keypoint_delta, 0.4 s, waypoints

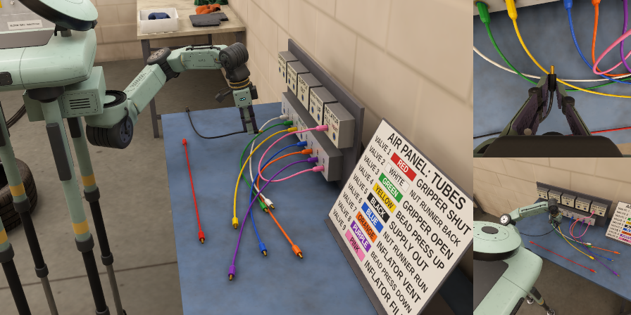R 18 687 1429, 18 98 0, 2 -1 -100, 14. Base. Camera 800, -2 49 87, 100 4 0

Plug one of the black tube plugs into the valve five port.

R597526513499499494505499522 B500500500
